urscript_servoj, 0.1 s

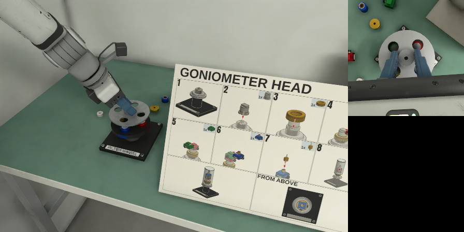R joints 8 18 126 -60 22 -87, 542 -141 115, 35 -38 -86, -73 -69 0, 29. Torso joints 481. Base. Camera 54 -404 527, 75 21 -63, 27 -96 0
servoj([0.1381, 0.3073, 2.1972, -1.0532, 0.3855, -1.5220])
rq_move(188)
set_torso([0.481])
set_base([0.000, 0.000, 0.0000])

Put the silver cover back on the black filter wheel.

servoj([0.1383, 0.3181, 2.2007, -1.0860, 0.3783, -1.4872])
rq_move(255)
set_base([0.000, 0.000, 0.0001])
